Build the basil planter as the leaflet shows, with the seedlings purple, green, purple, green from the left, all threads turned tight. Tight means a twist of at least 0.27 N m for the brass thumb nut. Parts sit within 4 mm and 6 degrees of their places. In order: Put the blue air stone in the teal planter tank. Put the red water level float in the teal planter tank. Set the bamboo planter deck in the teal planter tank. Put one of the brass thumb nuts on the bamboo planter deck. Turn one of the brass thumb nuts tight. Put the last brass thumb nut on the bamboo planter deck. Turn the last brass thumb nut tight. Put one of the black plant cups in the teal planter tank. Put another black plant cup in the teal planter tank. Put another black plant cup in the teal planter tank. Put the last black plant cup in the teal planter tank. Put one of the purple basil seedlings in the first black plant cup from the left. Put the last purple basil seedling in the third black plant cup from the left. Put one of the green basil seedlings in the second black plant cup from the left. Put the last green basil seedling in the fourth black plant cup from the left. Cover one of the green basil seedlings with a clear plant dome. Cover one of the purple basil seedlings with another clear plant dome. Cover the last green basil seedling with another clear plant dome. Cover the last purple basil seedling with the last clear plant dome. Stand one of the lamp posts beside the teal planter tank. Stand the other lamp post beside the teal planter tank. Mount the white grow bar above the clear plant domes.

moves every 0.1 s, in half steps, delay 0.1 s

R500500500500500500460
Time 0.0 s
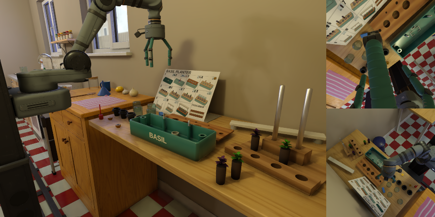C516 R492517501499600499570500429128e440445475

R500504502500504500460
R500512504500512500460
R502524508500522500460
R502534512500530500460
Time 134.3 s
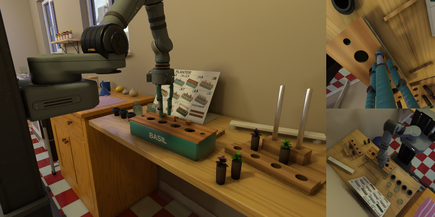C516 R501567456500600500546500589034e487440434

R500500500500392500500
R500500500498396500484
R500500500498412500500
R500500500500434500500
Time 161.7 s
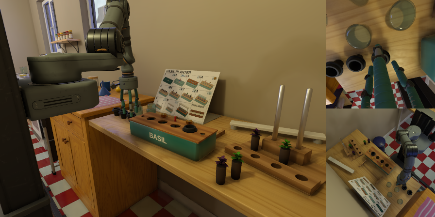C516 R455579502500600500596500474066e454454473

R500500500500500500477
hold
hold
hold
hold
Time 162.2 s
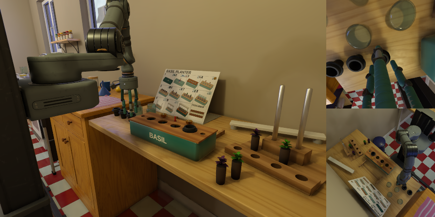C516 R455579502500600500596500474054e454454473

hold
hold
hold
R500478498
R502450496
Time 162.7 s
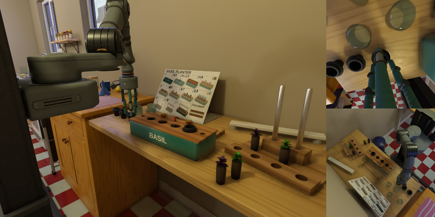C516 R455579502500600500596500474046e454454473

R512424486
R524410470
R541420451
R555438433498498500500
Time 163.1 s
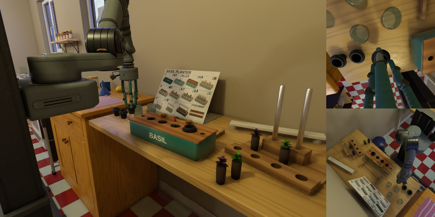C516 R457564499500600501596500474046e456443464

R565460419
R569476415498498500500
R571484413
R573486413498498500500
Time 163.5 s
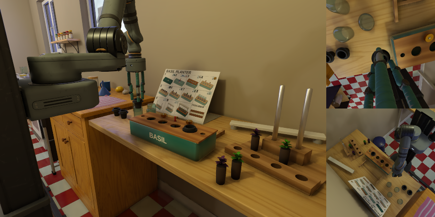C516 R470554483500600501597500475046e464433447

R573486413
R573486413498498500500
R571486413
R571484413498498498500
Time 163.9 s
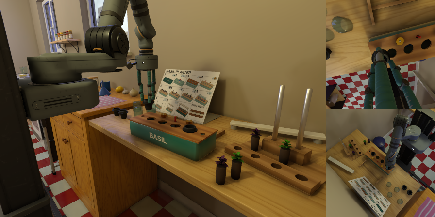C516 R487551462499600500597501476046e475429428

R571484413500498498500
R571486415500498500500
R571488413498498500500
R567494419
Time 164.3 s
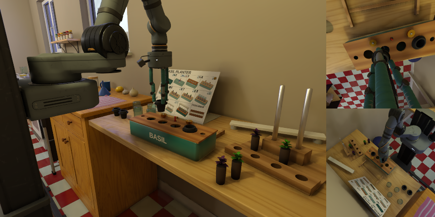C516 R500548445499600501597501478046e479427416

R553516435
R537536458
R520540478
R508532494
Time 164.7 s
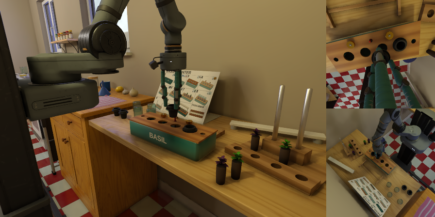C516 R512552430499600501598501478046e488430409

R500518500
hold
hold
hold
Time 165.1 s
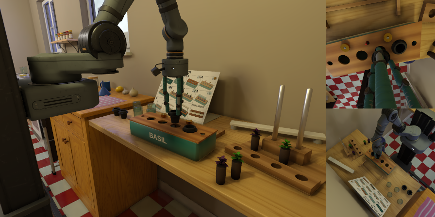C516 R513555430499600500598501478046e489431410

R502518500500498498500
R502536498
R500546498e524528516
R500546500
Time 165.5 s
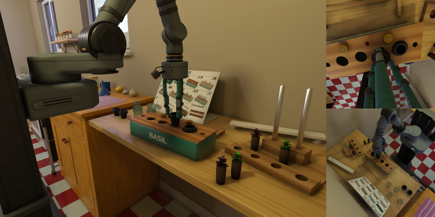C516 R513559430500600500598500479046e491433412

R500536500
R500524500
R500512500
hold
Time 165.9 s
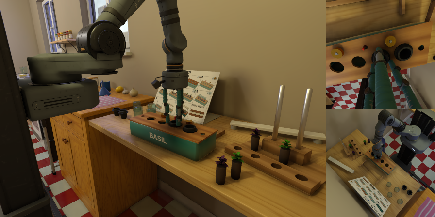C516 R513567430500600500598500479046e496438415

hold
R500500500500500500514
hold
hold
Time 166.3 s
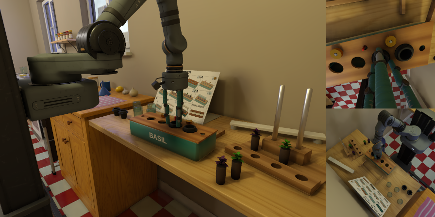C516 R513568430500600500598500479048e496438416

hold
hold
hold
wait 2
R500478502
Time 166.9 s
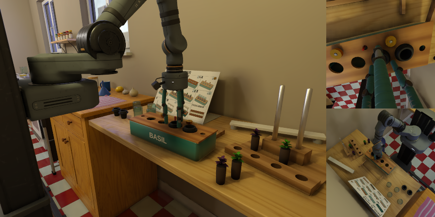C516 R513568430500600500598500479060e496438416

R496458506500500500506
R478458522500498500500
R461472542
R443490567500496502500
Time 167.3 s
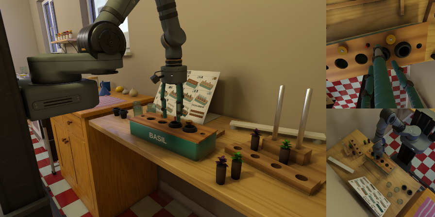C516 R510560433500600501598500480066e489433415

R433502581500494502500
R429508585500494500500
R427508585500494500500
R425506585500494502500
